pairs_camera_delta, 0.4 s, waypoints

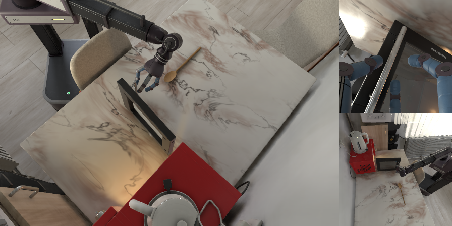R -125 -116 1123, -56 68 47, 66 71 -24, 46, tips 0 -31 146, 27 15 147, -27 15 147. Camera 1957, 4 -35 -93

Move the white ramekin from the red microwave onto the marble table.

position x=+17 y=-55 z=+20 rotation rx=+0.2 ry=-2.9 rz=-6.7 grip=-1 thumb thumb_x=+0 thumb_y=-1 thumb_z=+0 index index_x=+0 index_y=+0 index_z=+0 middle middle_x=+0 middle_y=+0 middle_z=+0
